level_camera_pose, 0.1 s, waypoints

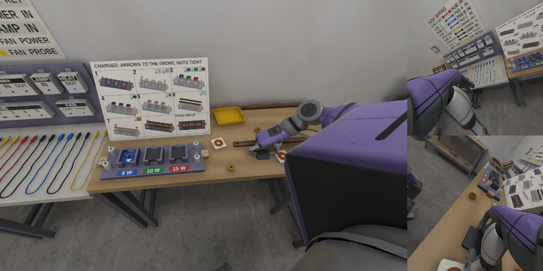R 228 501 341, 1 100 0, -100 1 -3, 28, tips 17 17 107, 16 76 108, 7 45 63, -10 43 56. L -389 125 -134, 0 100 0, 53 0 -85, 96, tips 15 12 123, 21 -106 124, 4 -106 125, -13 -107 122. Base. Head -32 49. Camera 502, 0 75 66, 100 0 0
R557625335501600500400501497028t500500500i500500500m500500500r500500500 L403531217500600500553500415096t500500500i500500500m500500500r500500500 B500500500 E500500

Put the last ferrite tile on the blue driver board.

R552620333501600500400501496013t500511497i502488496r500499501 E501500
